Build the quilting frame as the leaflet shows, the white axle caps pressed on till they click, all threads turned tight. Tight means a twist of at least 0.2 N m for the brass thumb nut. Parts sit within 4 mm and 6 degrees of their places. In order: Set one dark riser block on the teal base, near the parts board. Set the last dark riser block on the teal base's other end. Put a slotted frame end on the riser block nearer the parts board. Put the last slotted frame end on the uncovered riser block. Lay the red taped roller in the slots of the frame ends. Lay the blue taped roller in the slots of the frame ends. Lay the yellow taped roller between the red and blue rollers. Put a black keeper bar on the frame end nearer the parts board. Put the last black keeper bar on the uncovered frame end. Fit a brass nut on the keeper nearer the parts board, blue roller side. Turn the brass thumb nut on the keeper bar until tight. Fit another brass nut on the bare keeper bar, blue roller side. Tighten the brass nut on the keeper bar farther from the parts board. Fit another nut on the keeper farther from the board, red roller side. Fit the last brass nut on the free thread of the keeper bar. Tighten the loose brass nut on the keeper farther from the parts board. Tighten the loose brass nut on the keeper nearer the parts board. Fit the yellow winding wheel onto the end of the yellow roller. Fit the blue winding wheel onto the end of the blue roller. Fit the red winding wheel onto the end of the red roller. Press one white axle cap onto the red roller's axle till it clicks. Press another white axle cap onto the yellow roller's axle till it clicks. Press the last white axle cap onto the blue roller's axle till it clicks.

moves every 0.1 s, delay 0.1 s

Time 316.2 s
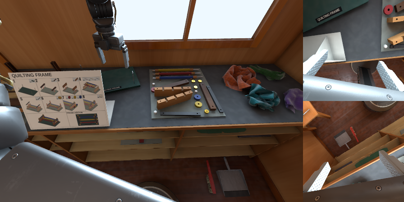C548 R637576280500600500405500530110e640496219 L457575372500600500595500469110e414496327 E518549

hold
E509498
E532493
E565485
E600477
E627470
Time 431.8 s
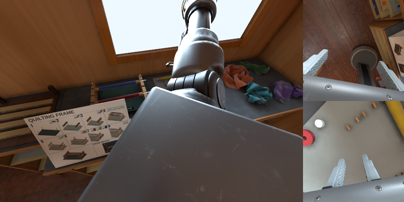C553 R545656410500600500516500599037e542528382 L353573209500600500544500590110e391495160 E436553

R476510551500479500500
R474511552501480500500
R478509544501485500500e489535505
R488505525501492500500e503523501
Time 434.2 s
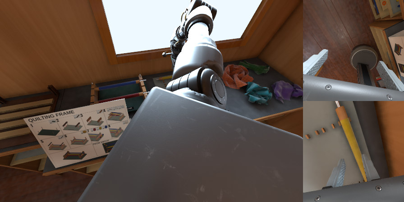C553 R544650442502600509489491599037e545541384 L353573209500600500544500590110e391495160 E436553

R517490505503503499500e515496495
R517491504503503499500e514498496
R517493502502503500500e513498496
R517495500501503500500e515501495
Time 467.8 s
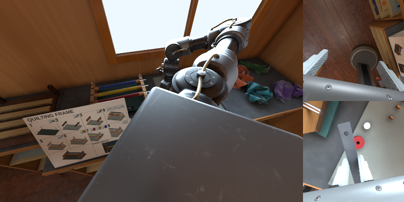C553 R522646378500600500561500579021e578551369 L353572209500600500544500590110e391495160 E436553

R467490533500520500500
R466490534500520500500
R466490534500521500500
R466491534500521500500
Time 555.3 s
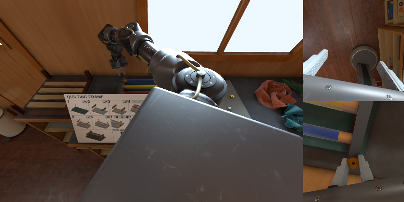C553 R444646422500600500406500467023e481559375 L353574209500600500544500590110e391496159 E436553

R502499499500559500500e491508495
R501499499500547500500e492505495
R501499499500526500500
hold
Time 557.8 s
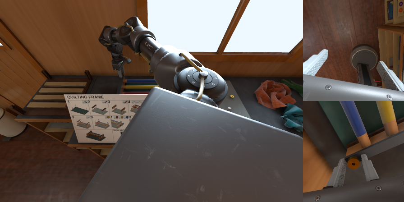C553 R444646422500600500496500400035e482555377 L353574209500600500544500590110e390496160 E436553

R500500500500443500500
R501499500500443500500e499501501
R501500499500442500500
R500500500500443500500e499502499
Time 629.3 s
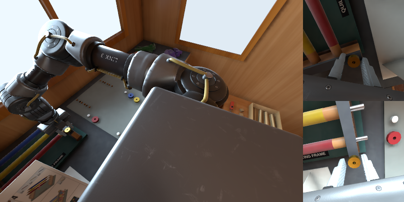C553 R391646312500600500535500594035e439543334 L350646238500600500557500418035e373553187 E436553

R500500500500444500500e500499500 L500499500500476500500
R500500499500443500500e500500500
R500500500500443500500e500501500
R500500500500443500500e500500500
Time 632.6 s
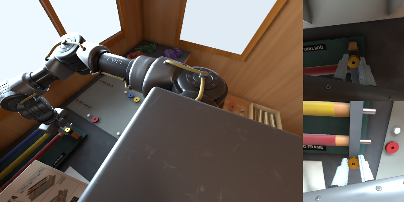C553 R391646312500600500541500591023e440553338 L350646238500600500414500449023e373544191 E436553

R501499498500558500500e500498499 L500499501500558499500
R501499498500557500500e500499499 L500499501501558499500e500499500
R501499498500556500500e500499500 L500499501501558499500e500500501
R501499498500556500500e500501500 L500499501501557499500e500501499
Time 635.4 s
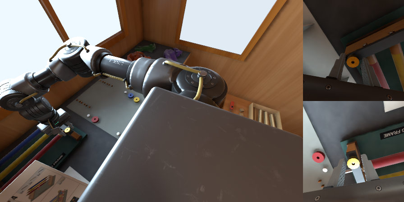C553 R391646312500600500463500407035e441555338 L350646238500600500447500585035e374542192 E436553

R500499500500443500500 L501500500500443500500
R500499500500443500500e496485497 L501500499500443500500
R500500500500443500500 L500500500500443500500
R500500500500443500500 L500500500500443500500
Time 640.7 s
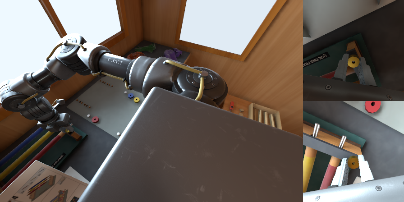C553 R391646312500600500600500494023e440554338 L350646237500600500403500477023e373544190 E436553

R500499498500560500500e500498499 L500500501500558499500e500500501
R500499498500560500500e499499499 L500500501500558499500e500501501
R500499498500559500500e499500499 L500499501500557499500e500501500
R500499498500558500500e500500500 L500499501500557499500
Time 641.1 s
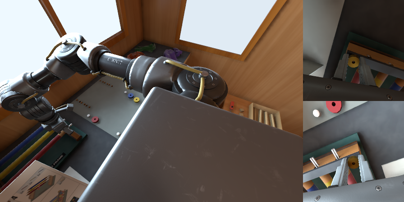C553 R391646312500600500564500424023e440553338 L350646238500600500415500553023e373544191 E436553

R500499498500559500500e499498499 L500499501500558499500
R500499498500559500500e499499499 L500499501500557499500
R499499498500560500500 L500499501500546499500
R499499499501559500500 L500499501500524499500
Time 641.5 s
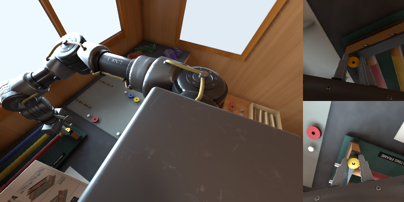C553 R391646312500600500499500400023e440553338 L350646238500600500468500595023e374541192 E436553

R499499499500547500500
R499499499500527500500 L500499501500501500500
hold
hold
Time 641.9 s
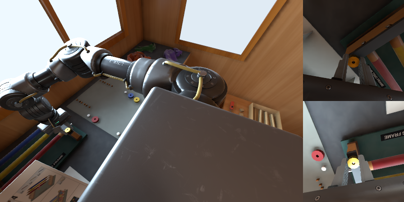C553 R391646312501600500449500414023e441557338 L350646238500600500480500598023e374539193 E436553

hold
L500499501500499500512
hold
hold
hold
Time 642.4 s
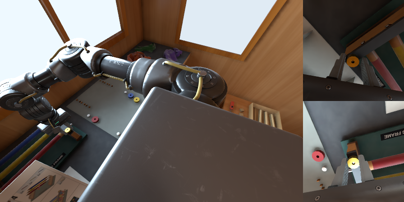C553 R391646312501600500449500414023e441557338 L350646238500600500480500598035e374539194 E436553

L500500499500488500500
L500500499500467500500
L500500499500450500500
L501500499500443500500
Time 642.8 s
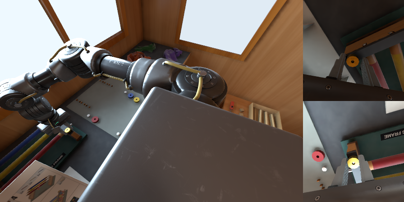C553 R391646312501600500449500414023e441557338 L350646238500600500446500584035e374542192 E436553

L501500499500443500500
L501500499500443500500
L500500500500443500500
L500501500500443500500
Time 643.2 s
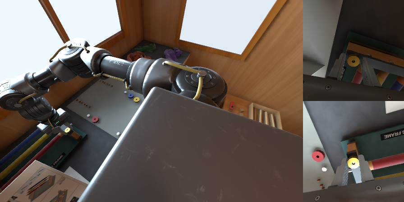C553 R391646312501600500449500414023e441557338 L350646238500600500402500521035e373547189 E436553

L500500500500442500500
L500500499500442500500
L500500500500443500500
L500501499499443500500e500507500
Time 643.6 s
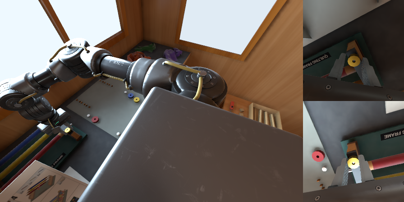C553 R391646312501600500449500414023e441557338 L350646238500600500411500454035e373551187 E436553

L500500500499443500500e500504502
L500499500500444500500e499501500
L500500500500443501500e500501499
Re500497501 L500500499500443500500e501497501
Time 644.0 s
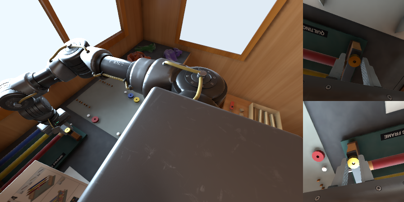C553 R391646312501600500449500414023e441557338 L350646238500600500469500405035e373553187 E436553

L500500499500443500500
L500499500500443500500e500499500
L501501499499443500500
L500500500500443500500e499497502
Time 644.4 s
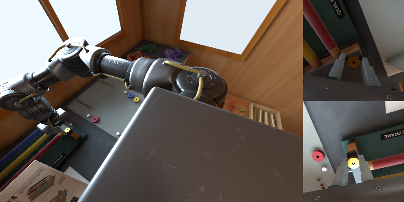C553 R391646312501600500449500414023e441557338 L350646238500600500555500416035e373554187 E436553

L500501499500455500500
L499499500500475500500
hold
hold
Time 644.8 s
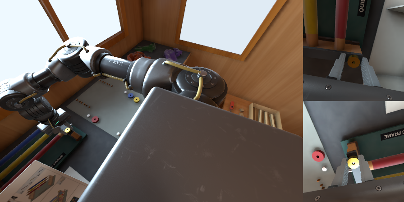C553 R391646312501600500449500414023e441556338 L350646238500600500584500445035e373553187 E436553

hold
L500500499500500500465
hold
hold
L500500500
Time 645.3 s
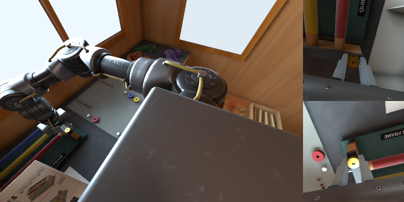C553 R391646312501600500449500414023e441556338 L350646238500600500584500445024e372553187 E436553

L500500500500512500500
L500500500500533500500
L500500500500550500500e499487505
L500500500501557500500
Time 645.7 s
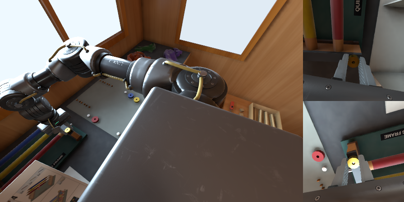C553 R391646312501600500449500414023e441556338 L350646238500600500572499431023e372553187 E436553

L499500500501557500500
L499500500501557500500
L499500500500557500500
L499500501500557500500
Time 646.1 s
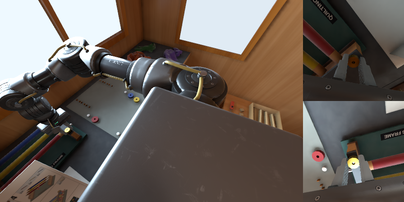C553 R391646312501600500449500414023e440556338 L350646238500600500493500400023e373546190 E436553

L499500501501558500500
L499500501500558500500e500497501
L499500501500557500500
L499500501500556499500e499502499
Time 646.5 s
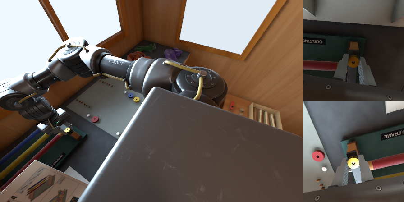C553 R391646312501600500449500414023e440556338 L350646237500600500431500428023e373544190 E436553

L500500501500557499500e500501501
L500500502500557499500e499501499
L500499502501557499500e500500500
L500499502501557499500e500499500
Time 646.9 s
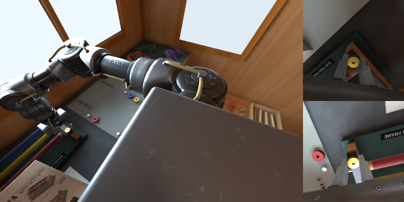C553 R391646312501600500449500414023e441557338 L350646237500600499400500497023e373544191 E436553

L500499502500557499500e500500501
L501499502500558499500
L501499502500558499500
L501499501500558499500
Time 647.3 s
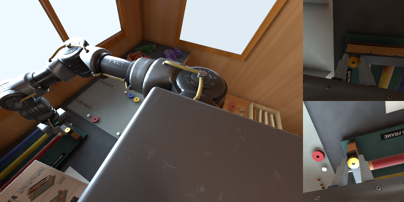C553 R391646312501600500449500414023e441556338 L350646237499600500426500568023e373544191 E436553

L501499501500545499500
L501499501500525499500
hold
hold
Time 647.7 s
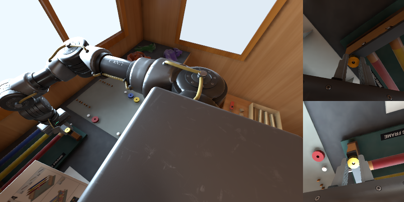C553 R391646312501600500449500414023e441556338 L350646237499600500479500598023e374540193 E436553

hold
L501499501500500499512
hold
hold
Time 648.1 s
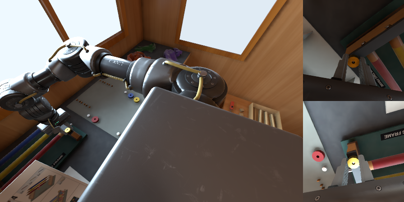C553 R391646312501600500449500414023e441556338 L350646238500600500480500598031e374540193 E436553

hold
L500500499500488500500
L500500499500467500500
L500501499500450500500
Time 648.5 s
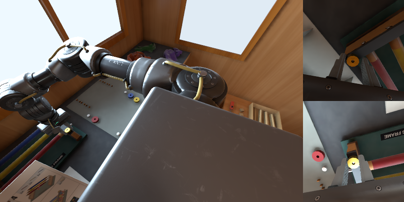C553 R391646312501600500449500414023e441556338 L350646238500600500469500595035e374540193 E436553

L500501499500444500500
L500500500500443500500
L500500500500443500500
L500500500500444500500
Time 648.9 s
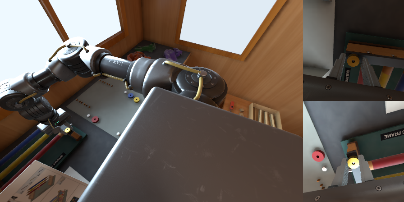C553 R391646312501600500449500414023e441556338 L350646238500600500408500539035e373547189 E436553

L500500499500443500500
L500500499500454500500
L500500499500476500500
hold
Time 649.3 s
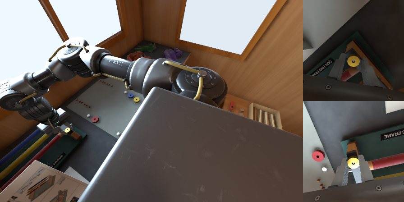C553 R391646312501600500449500414023e441556338 L350646238500600500402500482035e373550188 E436553

L500500500500499500500
hold
L500500500500500500465
hold
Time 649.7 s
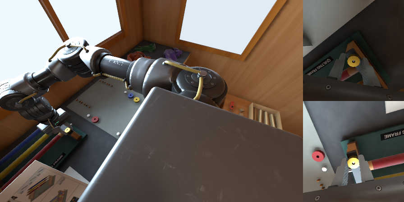C553 R391646312501600500449500414023e441556338 L350646238500600500402500479035e373551187 E436553

hold
hold
hold
hold
L501499500500510500500
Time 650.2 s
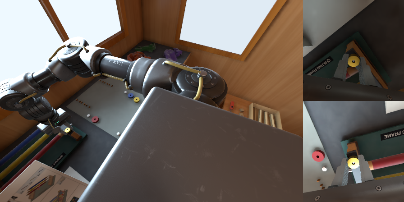C553 R391646312501600500449500414023e441556338 L350646238500600500402500479023e373551188 E436553

L500499500500528500500
L500499500500543500500
L500499500500549500500
L500499500500549500500
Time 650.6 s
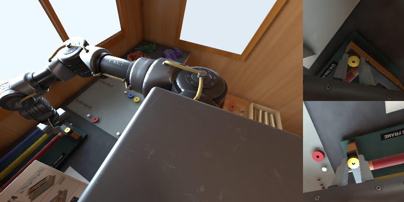C553 R391646312501600500449500414023e441556338 L350646238500600500402500519023e373548189 E436553

L500499500500549500500
L500499500500540500500
L500499500500522500500
hold
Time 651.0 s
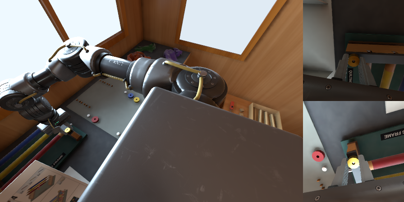C553 R391646312501600500449500414023e441556338 L350646238500600500428500570023e373545190 E436553

hold
hold
hold
R500499499500501501514 L499499500500501500514
hold
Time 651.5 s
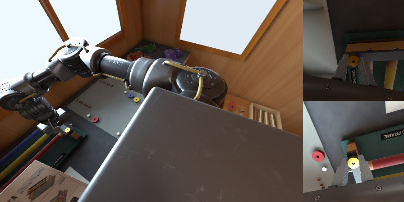C553 R391646312501600500449500414023e441556338 L350646238500600500430500571023e373545190 E436553

hold
R500500500500500500500
hold
hold
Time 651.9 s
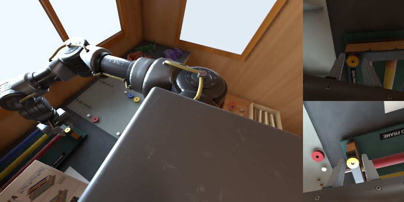C553 R391646312500600500448500414037e441556338 L350646238500600500430500572037e373544191 E436553

R501500501
hold
hold
hold
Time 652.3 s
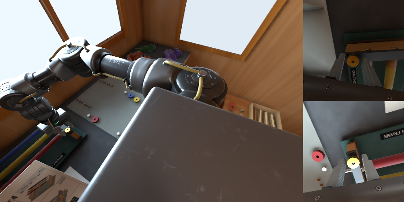C553 R391646312500600500448500414037e441556338 L350646238500600500430500572037e373544191 E436553

R500490500e498488500 L501490500
R501480501501499500500e499478501 L500480500
R504466506502496500500e502463505 L500473500
R509461513503492500500e506461508 L501476499
